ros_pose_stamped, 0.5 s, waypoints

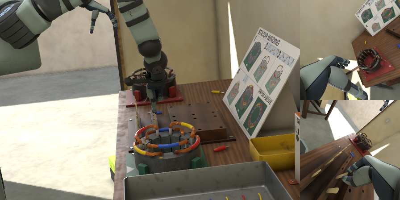R 437 -196 90, -2 0 -100, 32 95 -1, 1, tips 13 28 105, 13 47 106, 6 36 61, -8 34 55. L 425 234 297, 1 0 -100, -100 0 -1, 81, tips 13 10 103, 18 -89 104, 3 -89 105, -11 -90 102. Base. Camera -48 -1507 574, 32 89 -31, 92 -37 -10
right_pose: {position: {x: 0.4373, y: -0.1961, z: 0.0900}, orientation: {x: -0.163, y: -0.987, z: 0.002, w: 0.008}}
right_gripper: {position: 0.0013}
right_thumb: {thumb_x: 0.0127, thumb_y: 0.0279, thumb_z: 0.1047}
right_index: {index_x: 0.0134, index_y: 0.0473, index_z: 0.1059}
right_middle: {middle_x: 0.0057, middle_y: 0.0364, middle_z: 0.0615}
right_ring: {ring_x: -0.0083, ring_y: 0.0338, ring_z: 0.0546}
left_pose: {position: {x: 0.4245, y: 0.2341, z: 0.2974}, orientation: {x: -0.707, y: 0.707, z: -0.002, w: 0.003}}
left_gripper: {position: 0.0806}
left_thumb: {thumb_x: 0.0126, thumb_y: 0.0103, thumb_z: 0.1033}
left_index: {index_x: 0.0177, index_y: -0.0890, index_z: 0.1043}
left_middle: {middle_x: 0.0033, middle_y: -0.0895, middle_z: 0.1053}
left_ring: {ring_x: -0.0105, ring_y: -0.0901, ring_z: 0.1021}
base: {forward: 0.0000, left: 0.0000, turn_left: 0.000}

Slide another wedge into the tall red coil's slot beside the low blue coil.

right_pose: {position: {x: 0.4368, y: -0.1977, z: 0.1558}, orientation: {x: -0.163, y: -0.987, z: 0.002, w: 0.007}}
right_gripper: {position: 0.0000}
right_thumb: {thumb_x: 0.0129, thumb_y: 0.0297, thumb_z: 0.1047}
right_index: {index_x: 0.0134, index_y: 0.0455, index_z: 0.1054}
right_middle: {middle_x: 0.0057, middle_y: 0.0364, middle_z: 0.0611}
right_ring: {ring_x: -0.0083, ring_y: 0.0338, ring_z: 0.0542}
left_pose: {position: {x: 0.4243, y: 0.2342, z: 0.2976}, orientation: {x: -0.707, y: 0.707, z: -0.002, w: 0.004}}
